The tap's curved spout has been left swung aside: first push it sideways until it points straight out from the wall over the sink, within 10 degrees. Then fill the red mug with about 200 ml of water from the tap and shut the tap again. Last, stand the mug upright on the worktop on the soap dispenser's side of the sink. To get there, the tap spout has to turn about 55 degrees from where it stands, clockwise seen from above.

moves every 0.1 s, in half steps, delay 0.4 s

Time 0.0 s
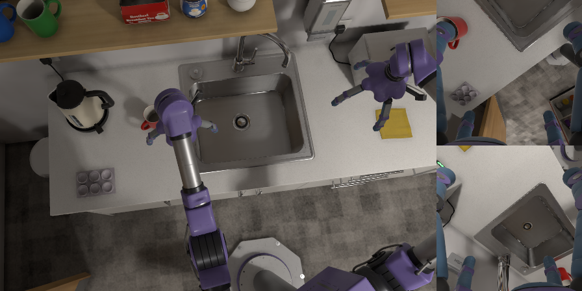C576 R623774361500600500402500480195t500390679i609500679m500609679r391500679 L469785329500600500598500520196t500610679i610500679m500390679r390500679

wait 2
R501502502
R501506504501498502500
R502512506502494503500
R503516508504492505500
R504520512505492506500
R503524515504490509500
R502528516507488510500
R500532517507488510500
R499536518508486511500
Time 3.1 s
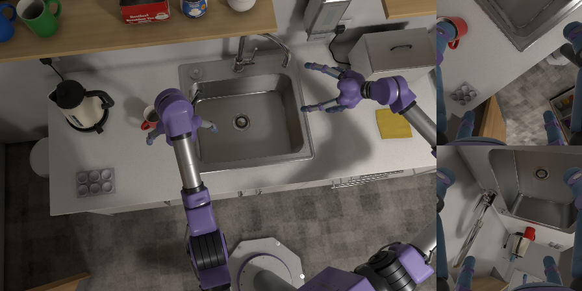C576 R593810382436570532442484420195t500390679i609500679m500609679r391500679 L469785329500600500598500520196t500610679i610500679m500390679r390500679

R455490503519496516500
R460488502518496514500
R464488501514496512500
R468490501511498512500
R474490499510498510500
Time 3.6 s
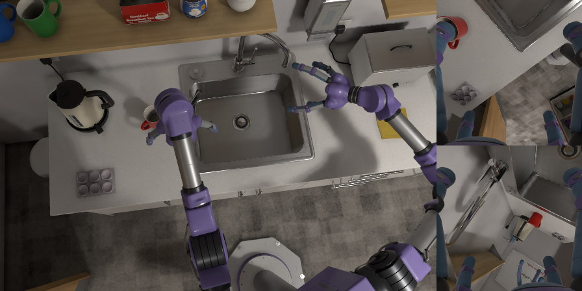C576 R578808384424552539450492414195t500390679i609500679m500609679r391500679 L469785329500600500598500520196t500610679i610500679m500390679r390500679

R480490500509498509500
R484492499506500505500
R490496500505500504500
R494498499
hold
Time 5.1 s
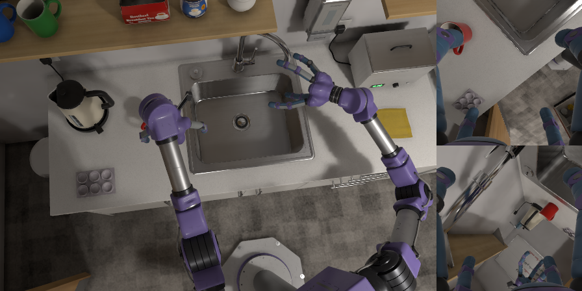C576 R561807390416534543455500411195t500390679i609500679m500609679r391500679 L461790331506600507599493516174t500597679i597500679m500403679r403500679

R467500438500476500500 L457556546528518524500t500492500i489500500m500511500r511500500
R464500440498474501500 L461556545526518526500t500491500i488500500m500511500r512500500
R459500443498472501500 L463556544526518526500t500491500i490500500m500510500r510500500
R452498448500472500500 L463554544526518526500t500491500i495500500m500505500r505500500
R445498456500472500500t500501501 L463554541526516526500t500491500i497500500m500503500r503500500
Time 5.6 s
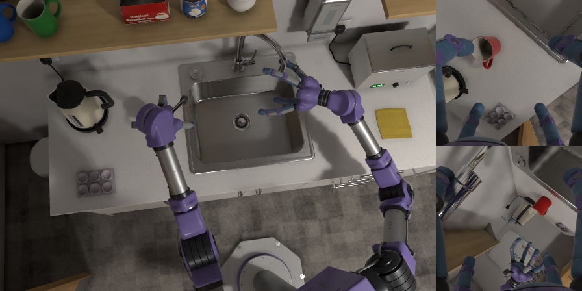C576 R550809382412534534464500407195t500390679i609500679m500609679r391500679 L450803343494596526600506499146t500587679i579500679m500421679r421500679

R443500462500472500500 L468550538523514525500t500491500
R447500474500474500500 L482544533519508526500t500495499i487500498m500513498r513500498
R451500481500478500500t500502500 L497536530516504525500t500497500i499500500m500501500r501500500
R462500488499482498500 L504534526512502521500t500499500
R471500491499486498500 L504536522508500514500
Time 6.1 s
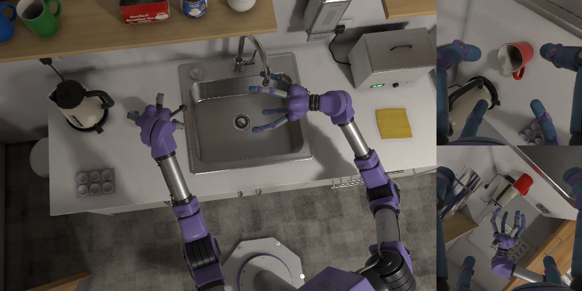C576 R537809368407534512487500401195t500390679i609500679m500609679r391500679 L440817355480585548595529487121t500572679i568500679m500431679r432500679

R482500496 L497534517i503500500r497500500
R494500499500498500500 L497528512502500503500
hold
L500506500
L500500500
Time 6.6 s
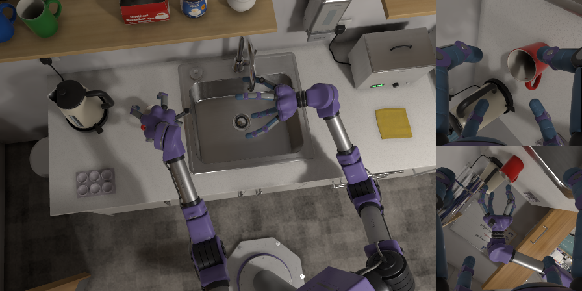C576 R527809363406534496504500400195t500391679i609500679m500609679r391500679 L438827362468576557588546488115t500568679i566500679m500433679r434500679

hold
Rt500499500
L500508503
L498524504
L496542508
L494554509
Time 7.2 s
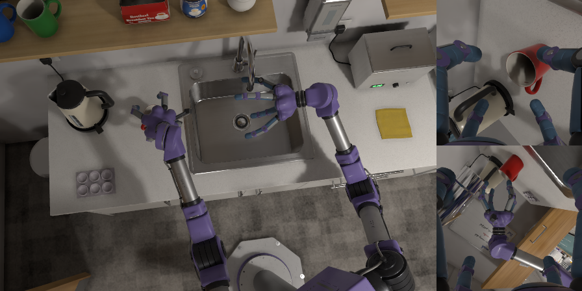C576 R526809363406534496504500400195t500391679i609500679m500609679r391500679 L437829363468575557588546488115t500568679i568500679m500433679r432500679

L494556509
L496556508
L497550507
L496544505
L498534504
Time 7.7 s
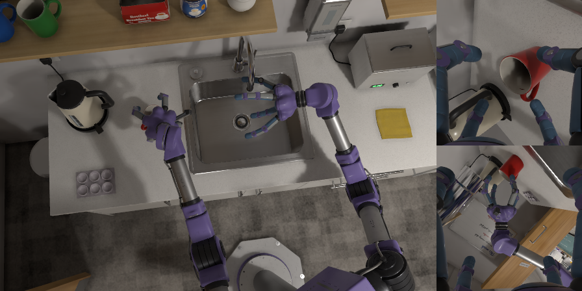C576 R527809363406534496504500400195t500390679i609500679m500609679r391500679 L437837365468576557588546488115t500568679i568500679m500433679r432500679

L500526503
L500514503
L498506501
hold
L502502499
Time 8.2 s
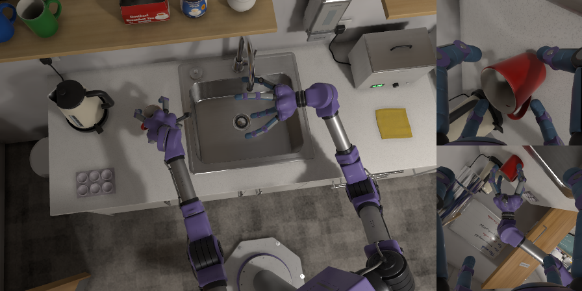C576 R526809363406534496504500400195t500390679i609500679m500609679r391500679 L436850366468575557588546488115t500568679i568500679m500433679r432500679

Lt500488500i488500500m500512500r512500500
hold
Lt500488500i488500500m500512500r512500500
Lt500487500i488500500m500499500r512500500
Lt500488500i488500500r512500500
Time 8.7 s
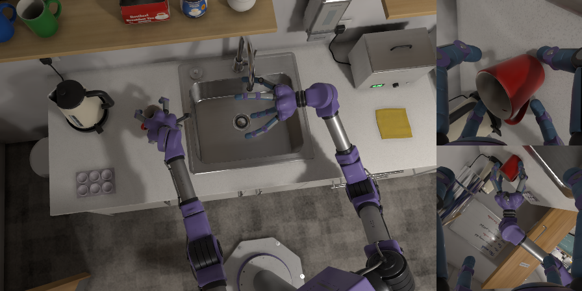C576 R527809363406534496504500400195t500390679i609500679m500609679r391500679 L435852366468575557588546488115t500568679i568500679m500433679r432500679

Lt500498499i497500499m500506499r504500499
Lt500490495i481500493m500525494r520501493
Lt500479490i465500485m500540486r536502484
Lt500472488i458499480m500544482r544501479
Lm500541483
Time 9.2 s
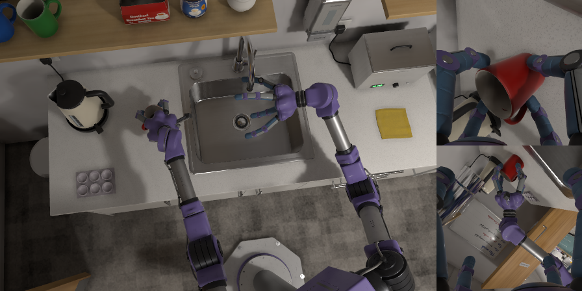C576 R527809363406534496504500400195t500390679i609500679m500609679r391500679 L436852366468575557588546488088t500548680i552500680m500441679r447499680

L500496500
L500488500i461498482
L502476499m502539484
L502464499i462498483r543501480
L503460498
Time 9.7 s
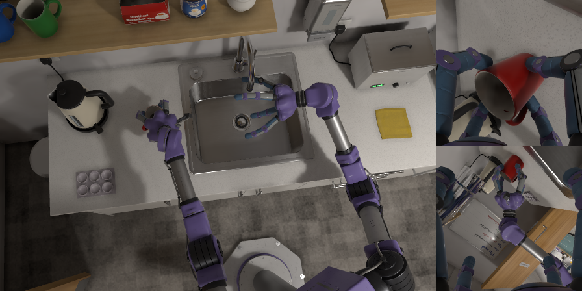C576 R526809363406534496504500400195t500390679i609500679m500609679r391500679 L436852366468576557588546488080t500547678i549502677m499448678r449500678

L502462496
L502470496
hold
hold
Li462499483m503539484r543502480
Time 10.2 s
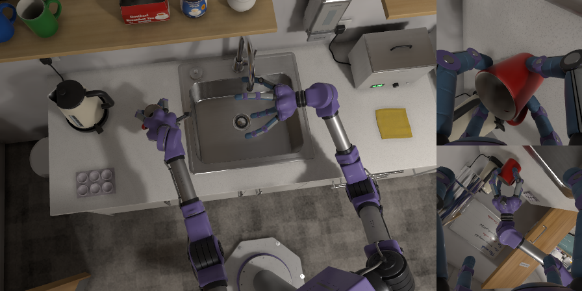C576 R526809363406534496504500400195t500390679i609500679m500609679r391500679 L436846366468575557588546488080t500547678i548502677m498448678r449501678

hold
L500496500
L500486500500504500500
L500476497499508498500
L502482496497516500500m504538484r543503480
L505496496497522500500
